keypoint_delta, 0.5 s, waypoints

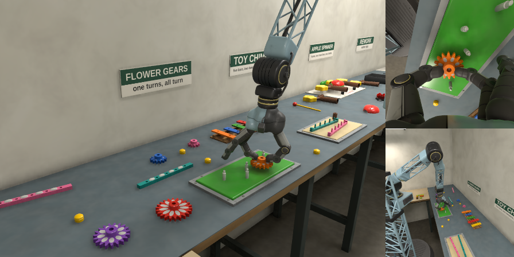R 216 435 933, -3 100 2, -92 -4 39, 22, tips 0 -25 157, 30 110 167, 0 20 160, -30 110 167. Base. Camera 478, 0 33 94, 100 0 0

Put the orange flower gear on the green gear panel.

R500513500487500506514501494t500502499i500500500m500497498r500500500
